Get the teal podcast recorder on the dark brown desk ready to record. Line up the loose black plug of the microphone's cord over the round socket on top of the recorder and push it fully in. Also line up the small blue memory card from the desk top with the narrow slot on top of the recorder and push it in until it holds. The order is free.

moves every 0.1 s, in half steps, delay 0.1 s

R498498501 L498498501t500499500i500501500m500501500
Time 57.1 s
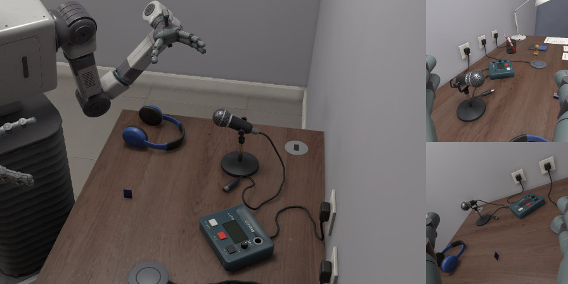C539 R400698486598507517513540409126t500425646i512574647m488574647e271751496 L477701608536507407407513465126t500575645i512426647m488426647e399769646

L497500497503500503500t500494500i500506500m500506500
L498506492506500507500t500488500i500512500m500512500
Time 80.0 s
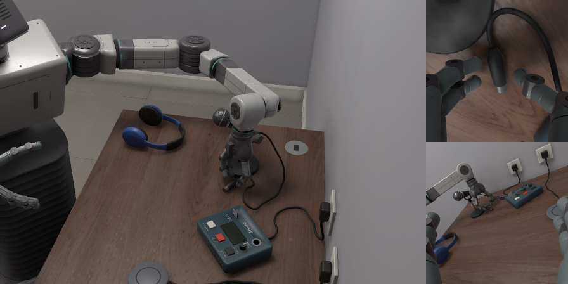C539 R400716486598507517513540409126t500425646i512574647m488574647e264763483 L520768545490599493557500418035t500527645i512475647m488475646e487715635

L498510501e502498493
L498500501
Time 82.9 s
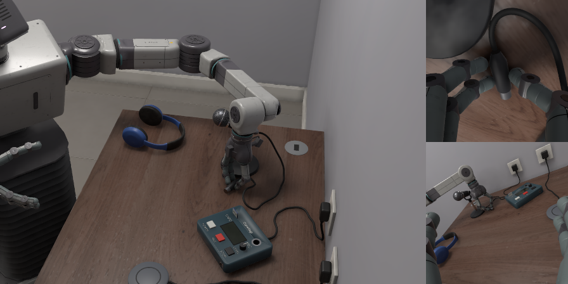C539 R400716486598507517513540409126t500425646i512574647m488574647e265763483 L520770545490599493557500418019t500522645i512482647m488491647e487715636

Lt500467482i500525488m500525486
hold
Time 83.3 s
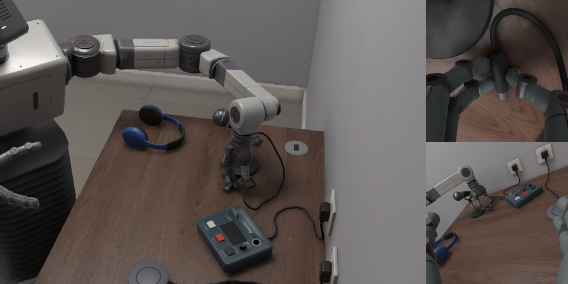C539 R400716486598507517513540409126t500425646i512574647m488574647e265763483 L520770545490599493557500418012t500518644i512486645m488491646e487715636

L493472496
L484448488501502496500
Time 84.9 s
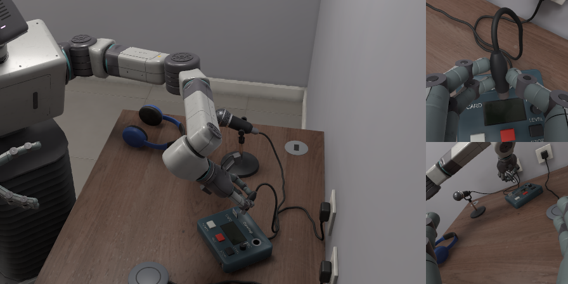C539 R400716486598507517513540409126t500425646i512574647m488574647e264763483 L527742496569569522531500405012t500518644i512486645m488491646e480700577

L516516446527514464500e439504413
L512526459523512469500e447514427
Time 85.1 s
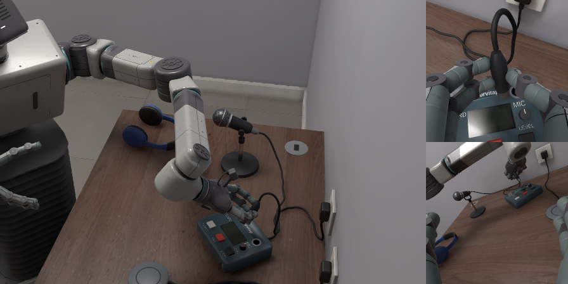C539 R400716485598507517513540409126t500425646i512574647m488574647e264763483 L529743488579556525526506404012t500518644i512486645m488491646e474699568

L509532473516510477500e458524445
L505532488510508485500e474526466
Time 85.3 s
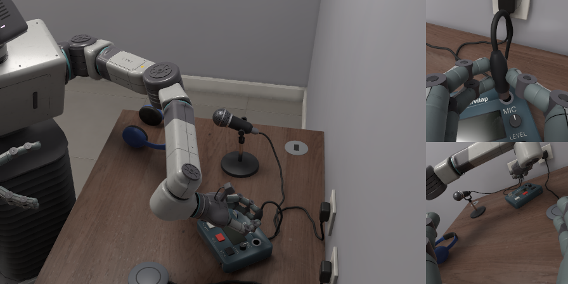C539 R400716486598507517513540409126t500425646i512574647m488574647e264763483 L531746484586544527524512404012t500518644i512486645m488491646e469699561

L502524499504504491500e482518480
L497516505501502496500
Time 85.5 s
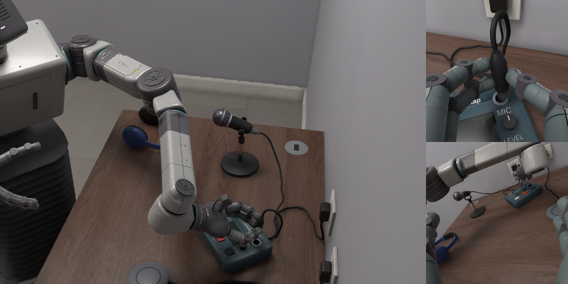C539 R400716485598507517513540409126t500425646i512574647m488574647e264763483 L532749481589537526522515404012t500518644i512486645m488491646e466701558

hold
hold
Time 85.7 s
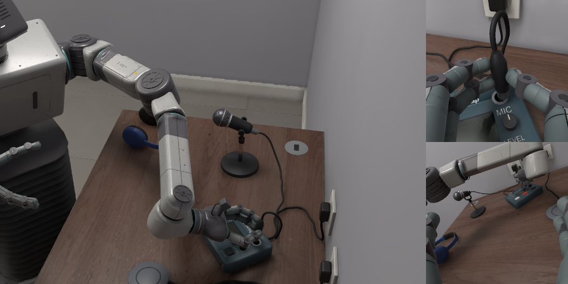C539 R400716486598507517513540409126t500425646i512574647m488574647e264763484 L532751482590535526522515404012t500518644i512486645m488491646e466702557

hold
hold
hold
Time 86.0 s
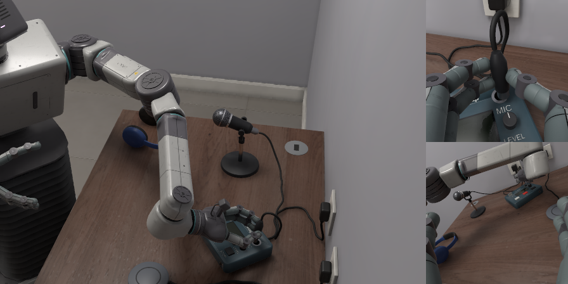C539 R400716486598507517513540409126t500425646i512574647m488574647e264763484 L531752482590536526521515403012t500518644i512486645m488491646e466702557

L501496504
L502498506
hold
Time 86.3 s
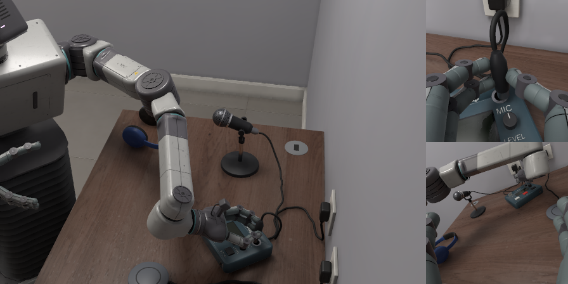C539 R400716486598507517513540409126t500425646i512574647m488574647e264763484 L532752482590536526522515403012t500518644i512486645m488491646e466702557

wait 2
L499498504
L500502506502500499500
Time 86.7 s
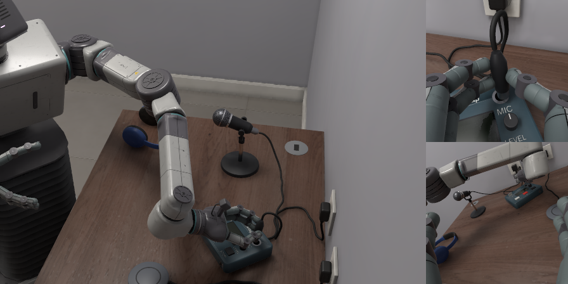C539 R400716486598507517513540409126t500425646i512574647m488574647e264763484 L532752482590536526521515403012t500518644i512486645m488491646e466702557

L500506506504500499500
L500508506504502499500
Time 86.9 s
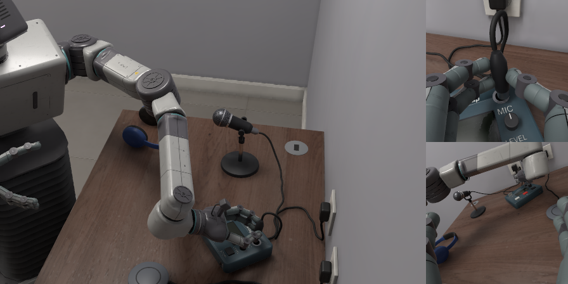C539 R400716486598507517513540409126t500425646i512574647m488574647e264763484 L532752482590535526522515404012t500518644i512486645m488491646e466702557

L500506506504502499500
L500504506
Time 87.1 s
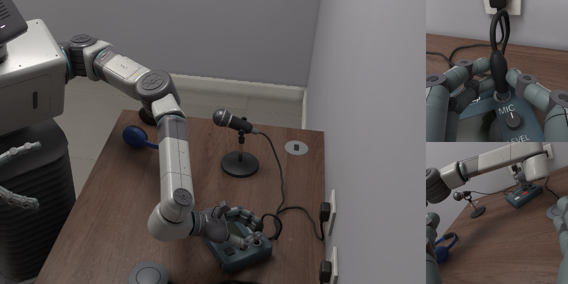C539 R400716486598507517513540409126t500425646i512574647m488574647e264763484 L532753483590535526521517404012t500518644i512486645m488491646e466703557

L499502504
L499502502
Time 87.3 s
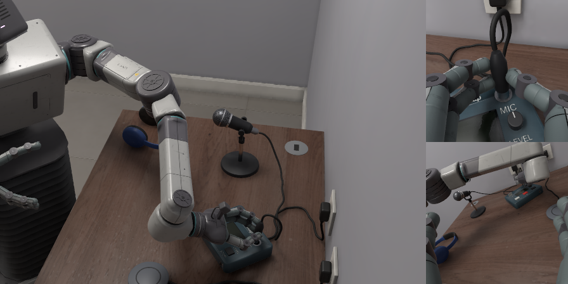C539 R400716486598507517513540409126t500425646i512574647m488574647e264763484 L532754483590534526521518404012t500518644i512486645m488491646e466703557

L499504502
L499504502
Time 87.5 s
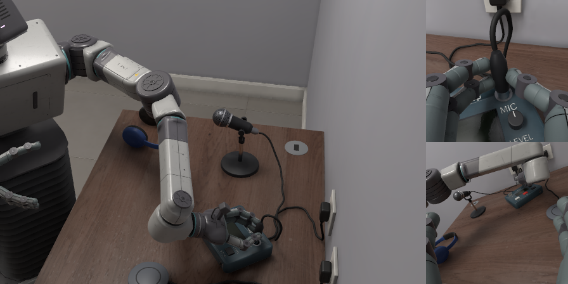C539 R400716486598507517513540409126t500425646i512574647m488574647e264763484 L532755483590534526521518404012t500518644i512486645m488491646e466704557

L499502502
L499502502
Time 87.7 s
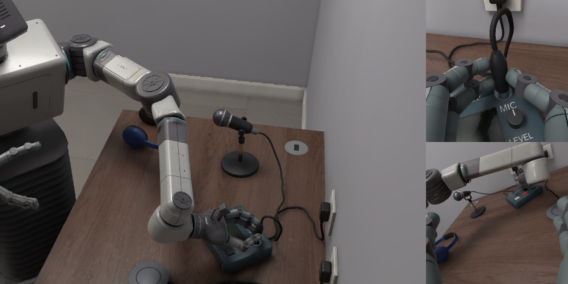C539 R400716486598507517513540409126t500425646i512574647m488574647e264763484 L532755483590534526521518404012t500518644i512486645m488492646e466704557

L499504502
L499496502
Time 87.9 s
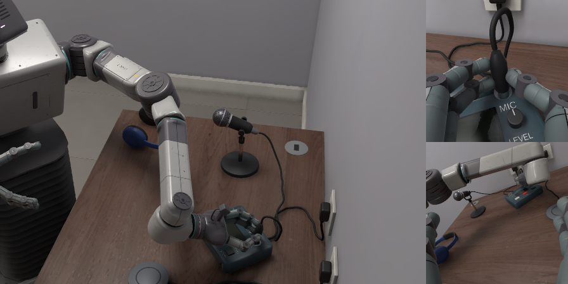C539 R400716486598507517513540409126t500425646i512574647m488574647e264763484 L532756483590534526521518404012t500518644i512486645m488491646e466704557

hold
Li500524489m500527485
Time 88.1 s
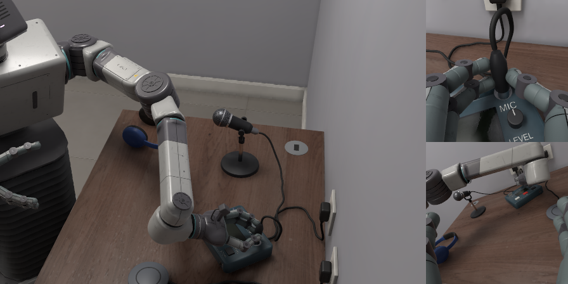C539 R400716486598507517513540409126t500425646i512574647m488574647e264763484 L532756483590534526521518404012t500518644i512486645m488492646e466704557

hold
hold
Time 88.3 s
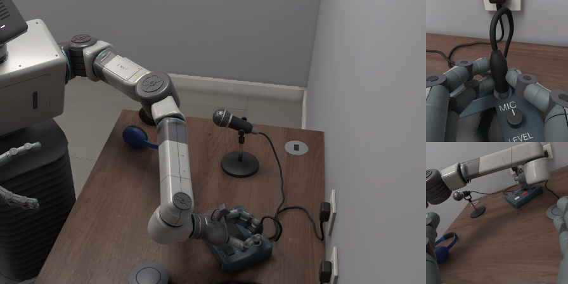C539 R400716486598507517513541409126t500425646i512574647m488574647e264763484 L532755483590534526521518404012t500518644i512486645m488492646e466704557

hold
L501498504
hold
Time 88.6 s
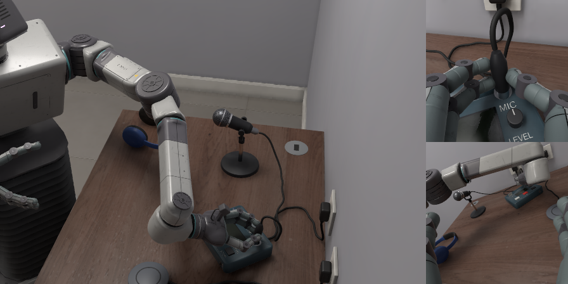C539 R400716486598507517513540409126t500425646i512574647m488574647e264763484 L532755483590534526521518404012t500518644i512486645m488492646e466704557

L504498505
hold
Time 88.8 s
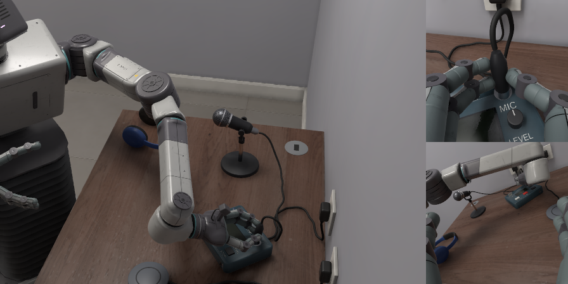C539 R400716486598507517513540409126t500425646i512574647m488574647e264763484 L532756483590534526521518404012t500518644i512486645m488492646e466704557

L504498505
L503498503
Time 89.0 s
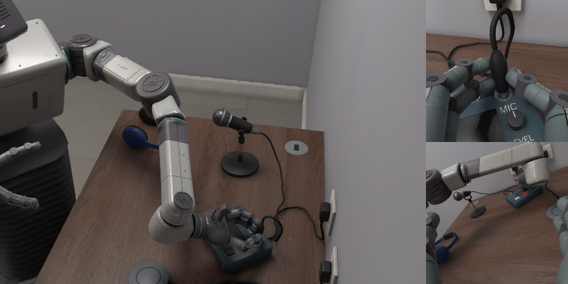C539 R400716486598507517513540409126t500425646i512574647m488574647e264763484 L532756483590534526521518404012t500518644i512486645m488492646e466704557

L504500505
L503500503
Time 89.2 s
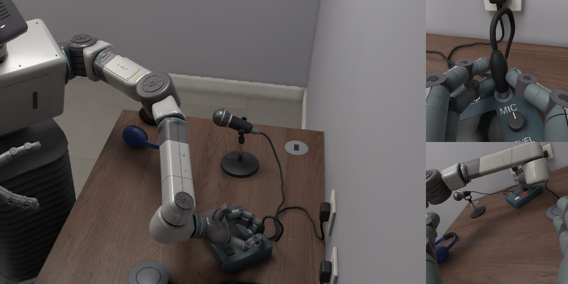C539 R400716486598507517513540409126t500425646i512574647m488574647e264763484 L533756483590534526521518404012t500518644i512486645m488492646e466704557

L501500504
L497502503500500494500
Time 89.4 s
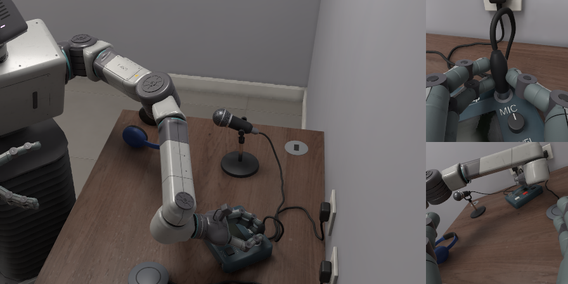C539 R400716486598507517513540409126t500425646i512574647m488574647e264763484 L533756483590534526521518404012t500518644i512486645m488492646e466704557

L494504502503500487500
L494506502504500484500e474512472
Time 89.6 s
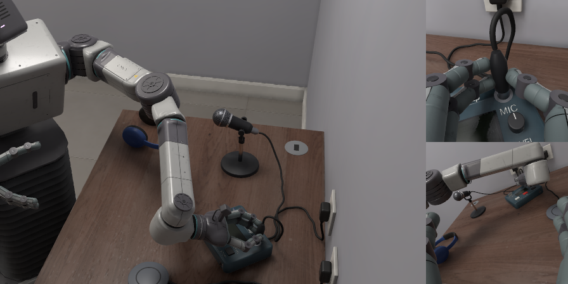C539 R400716486598507517513540409126t500425646i512574647m488574647e264763484 L533756483591531526522518404012t500518644i512486645m488492646e466705557

L494506502506500484500
L494506500505500482500
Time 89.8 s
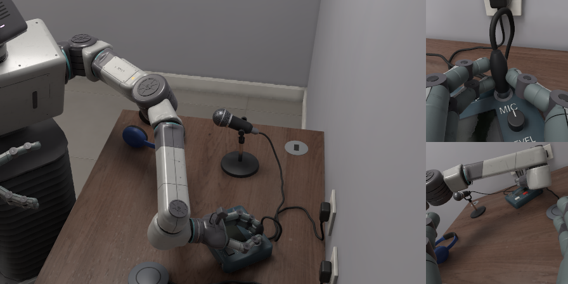C539 R400716486598507517513540409126t500425646i512574647m488574647e264763484 L532756483593525527523518404012t500518644i512486646m488492646e464705555

L494508502504500484500
L497512503504500491500
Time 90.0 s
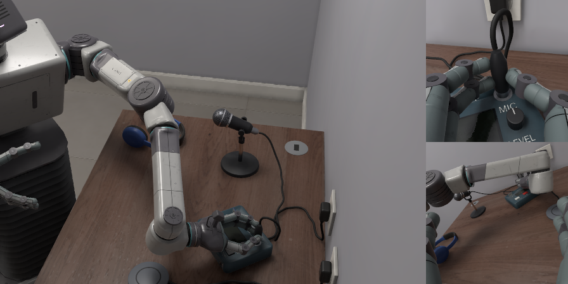C539 R400716486598507517513540409126t500425646i512574647m488574647e264763484 L532757483594519527524518405012t500518644i512486646m488491646e462706553

L499514504
L499512504500500500500
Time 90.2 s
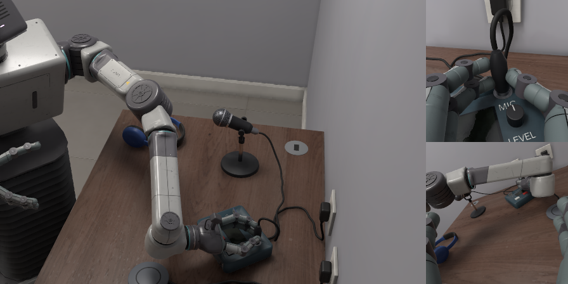C539 R400716486598507517513540409126t500425646i512574647m488574647e264763484 L531757483595516528525519405012t500518644i512486646m488491646e461708552

L501516504
L501518504
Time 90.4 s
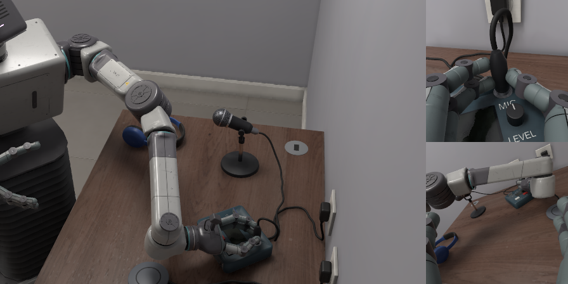C539 R399716486598507517513540409126t500425646i512574647m488574647e264763484 L531758483595515528525518405012t500518644i512486646m488491646e460708552

L501520504
L501522504t500469482m500525486
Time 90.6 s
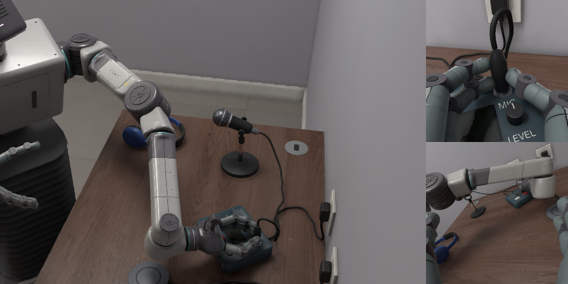C539 R399716486598507517513540409126t500425646i512574647m488574647e264763484 L531758483595515528525518405012t500518644i512486646m488491646e460709551

L501526504
L501528504
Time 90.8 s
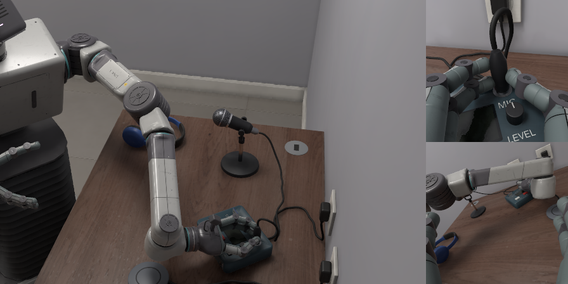C539 R399716486598507517513540409126t500425646i512574647m488574647e264763484 L531758483595515528525518405012t500517644i512486646m488491646e460709551

R502498501 L502500501500500500500
L501500504501500502500
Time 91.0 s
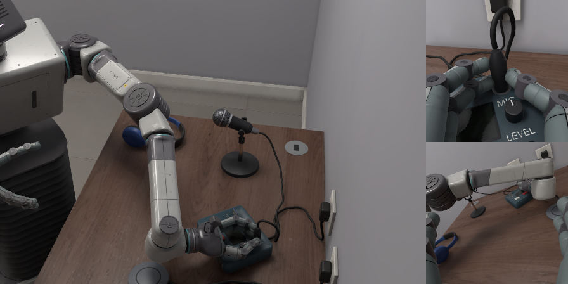C539 R399716486598507517513540409126t500425646i512574647m488574647e265763484 L531759483595515528525518405012t500517644i512486646m488491646e459710551

hold
hold
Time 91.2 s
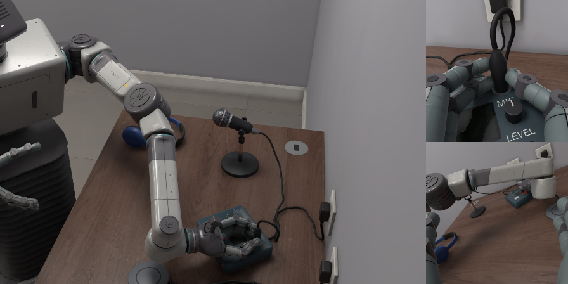C539 R400716485598507517513541410126t500425646i512574647m488574647e265763484 L531759482595515528525518405012t500517644i512486646m488491646e459710551

hold
hold
L499498504
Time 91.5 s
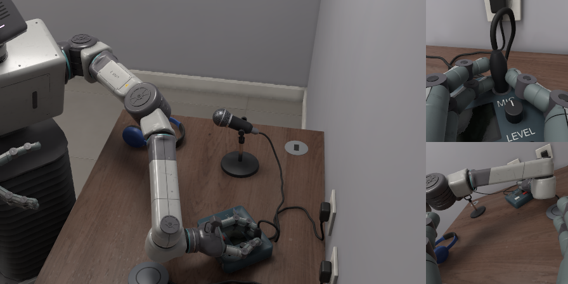C539 R400716486598507517513540409126t500425646i512574647m488574647e264763484 L531759482595515528525518405012t500517644i512486646m488491646e460709551

hold
hold
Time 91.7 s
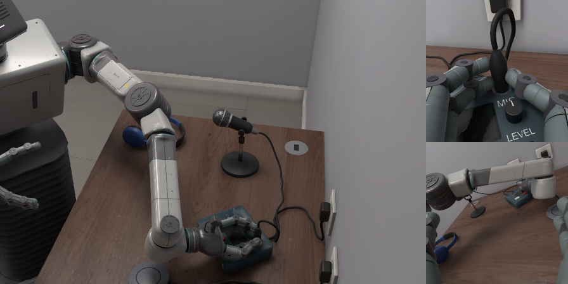C539 R400716485598507517513540409126t500425646i512574647m488574647e264763484 L531759482595515528525518405012t500517644i512486646m488491646e460709551

hold
hold
L499496504
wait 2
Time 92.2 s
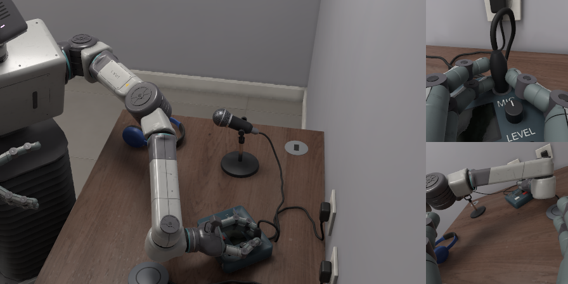C539 R400716485598507517513540409126t500425646i512574647m488574647e264763484 L531759483595515528525518405012t500517644i512486646m488491646e460709551

hold
L499498504t500479490i500517493m500517492
L499500504t500495499i500504499m500504499
L499502504t500501500i500499500m500499500
Lt500501500i500499500m500499500
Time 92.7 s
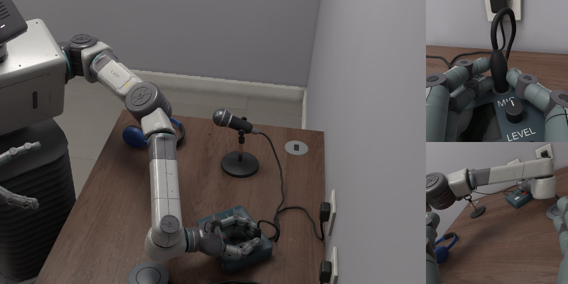C539 R400716486598507517513540409126t500425646i512574647m488574647e264763484 L531759483595515528525518405014t500519645i512485646m488490646e460709551

Lt500501499i500498499m500498499
Lt500501500i500498500m500498500
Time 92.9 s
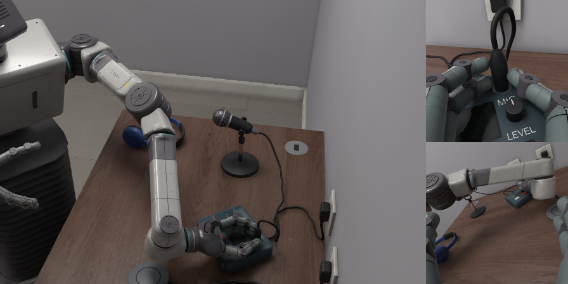C539 R400716486598507517513540409126t500425646i512574647m488574647e264763484 L531759483595515528525518405017t500520645i512484646m488489646e460709551

Lt500507500i500492500m500490500
Lt500511501i500492501m500486501
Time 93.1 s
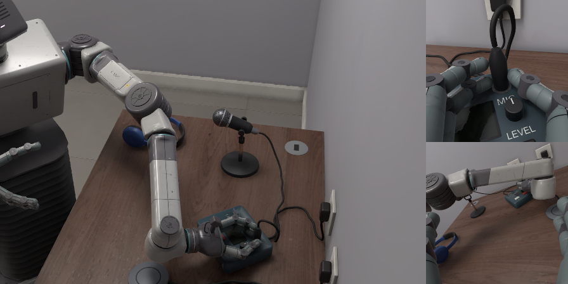C539 R400716485598507517513540409126t500425646i512574647m488574647e264763484 L531760483595515528525518405019t500521644i512482646m488488646e460709551

Lt500508501
Lt500502501m500493500
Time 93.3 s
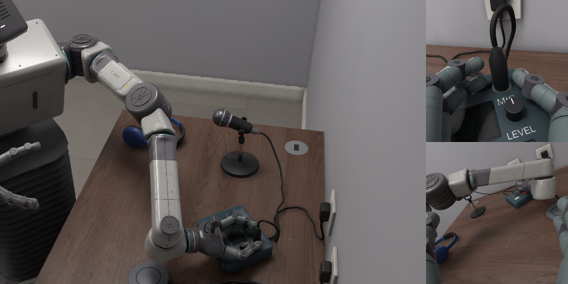C539 R400716486598507517513540409126t500425646i512574647m488574647e264763484 L531760483595515528525518405033t500528645i512477646m488479647e460709551

Lt500498500i500498500
hold
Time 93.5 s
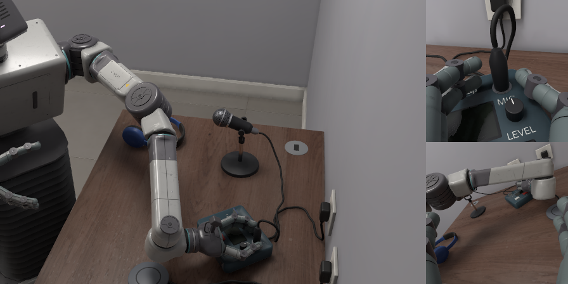C539 R400716486598507517513540409126t500425646i512574647m488574647e264763484 L531760483595515528525518405037t500529645i512475647m488475647e460709551

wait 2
L497496503
L487492499
L476486496501500502500
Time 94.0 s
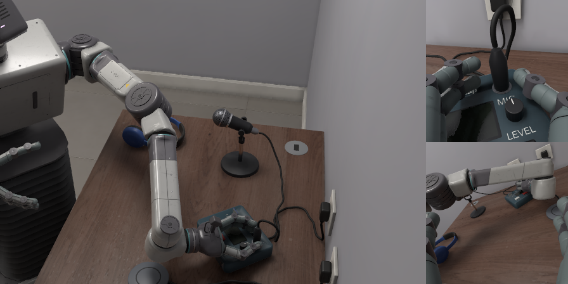C539 R400716486598507517513540409126t500425646i512574647m488574647e264763484 L531760483595515528525518405036t500527645i512474646m488474647e460709551

L467476494499500502500
L465462495497500505500
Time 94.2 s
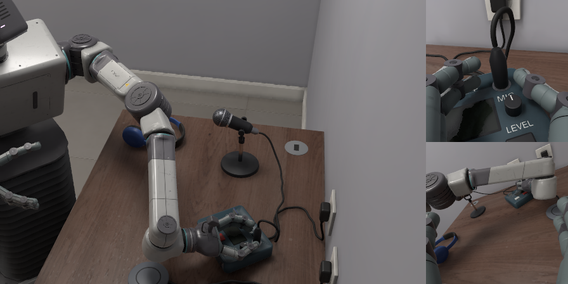C539 R400716485598507517513540409126t500425646i512574647m488574647e264763484 L529758482595516528525519405036t500527645i512474646m488474647e460708551

L467436494497500511500
L474416497496500518500
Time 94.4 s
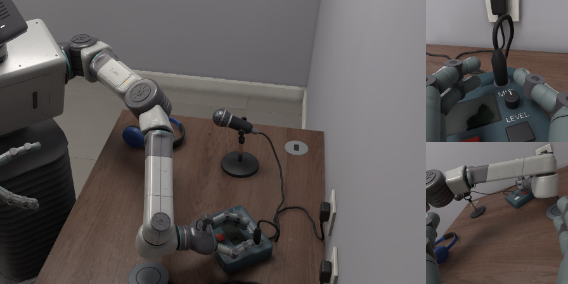C539 R400716485598507517513540409126t500425646i512574647m488574647e264763484 L525755481595517528524518405036t500527645i512474646m488474647e460705551

L479410498495500518500
L483420498494500516500
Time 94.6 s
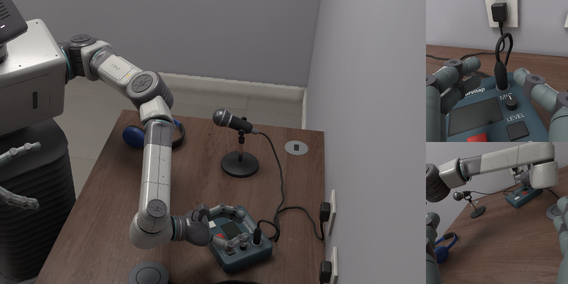C539 R400716485598507517513540409126t500425646i512574647m488574647e264763484 L522747480593523527523518404036t500527645i512474646m488474647e461699553

L485440498497500511500
L492466500498500507500
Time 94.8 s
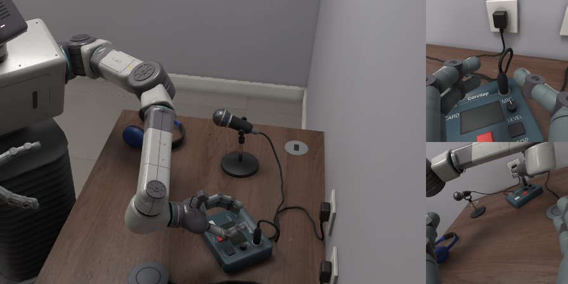C539 R400716486598507517513540409126t500425646i512574647m488574647e264763484 L520739480592530526522518404036t500527645i512474646m488474647e462693555

L496484501
hold
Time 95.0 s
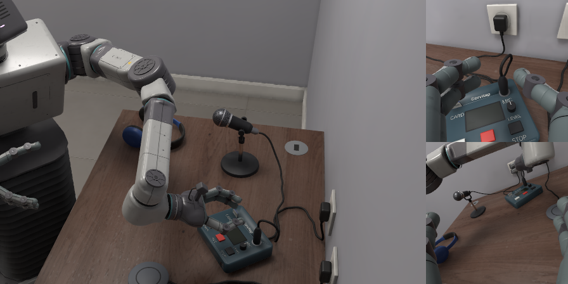C539 R400716486598507517513540409126t500425646i512574647m488574647e264763484 L519735479591532526521518404036t500527645i512474646m488474647e463691556

hold
hold
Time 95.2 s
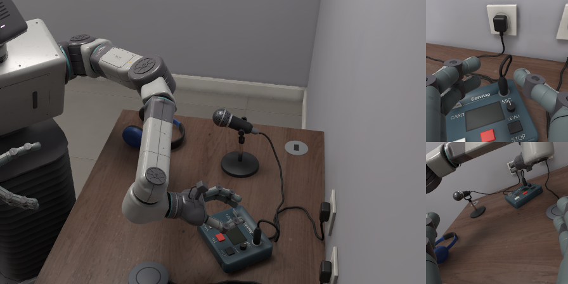C539 R400716485598507517513541409126t500425646i512574647m488574647e264763484 L519734479591533526521518404036t500527645i512474646m488474647e463691556

hold
hold
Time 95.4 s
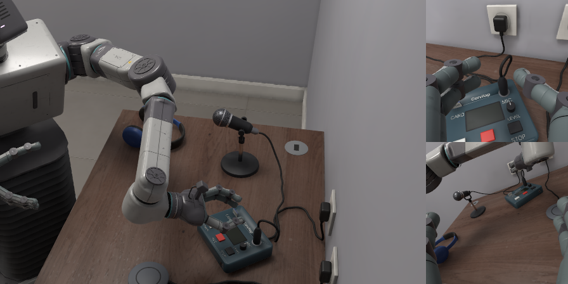C539 R400716485598507517513540409126t500425646i512574647m488574647e264763484 L519734479591533526521518404036t500527645i512474646m488474647e463691556

hold
hold
